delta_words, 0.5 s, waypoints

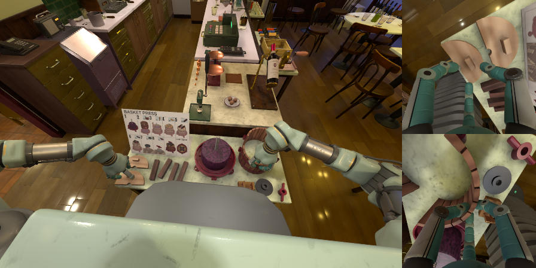R 266 629 279, 0 100 0, -33 0 -95, 11, tips 0 -7 145, 14 10 147, -14 9 147. L -353 662 247, 1 100 0, 2 0 100, 47, tips 0 32 147, 27 -16 146, -27 -16 146. Base. Head 5 54. Camera 1388, 0 81 58, 100 0 0

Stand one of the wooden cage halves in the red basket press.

R up 20 cw 1 open 1t500524483i493482493m507482493 L left 1 tipaway 0 open 1t500500500i500500500m500500500 B500500500
